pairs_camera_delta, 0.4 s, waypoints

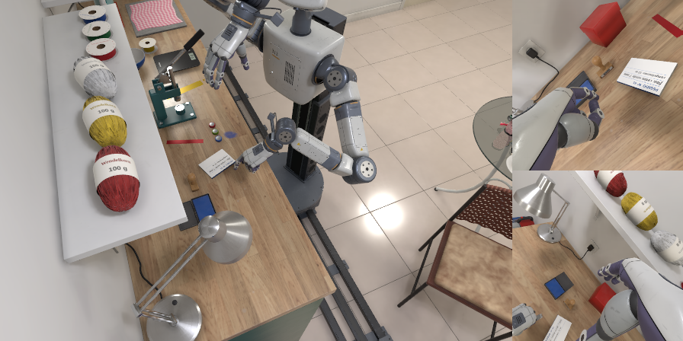R -71 -270 959, -1 59 80, -72 55 -42, 96, tips 15 -12 123, 21 106 124, 4 106 125, -13 107 122, -28 104 102. L -13 -10 1278, -3 59 81, 97 -18 17, 0, tips 32 -78 94, 29 -110 121, 6 -40 64, -10 -38 59, -22 -37 54. Base. Camera 1135, 0 -58 -81

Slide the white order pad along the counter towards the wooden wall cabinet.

R: position x=+0 y=+0 z=+0 rotation rx=+0.0 ry=+0.0 rz=+0.0 | L: position x=-75 y=-45 z=+74 rotation rx=-0.4 ry=+0.2 rz=+1.6 thumb thumb_x=+1 thumb_y=+0 thumb_z=+0 index index_x=+0 index_y=+0 index_z=+0 middle middle_x=+0 middle_y=+0 middle_z=+0 ring ring_x=+0 ring_y=+0 ring_z=+0 little little_x=+0 little_y=+0 little_z=+1 | base forward=+0 left=+0 turn_left=+0.0
